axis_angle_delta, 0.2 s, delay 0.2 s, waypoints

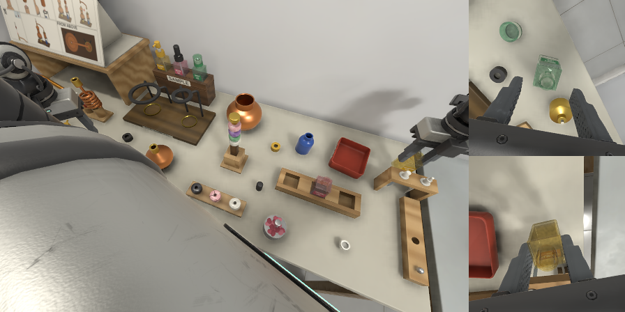R 593 -173 74, 0 0 -100, 36 -93 0, 36. L 109 567 104, 0 1 -100, -87 49 0, 59. Base. Head 37 57. Camera 96 42 503, 43 33 -84, 60 -80 0

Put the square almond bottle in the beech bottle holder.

right position: -0.4 3.4 3.4; rotation: 0.66 0.74 -0.10 0.1; gripper: 3.0
left position: 0.0 0.0 0.0
base: 0.0 0.0 0.0
head: -0.8 0.0
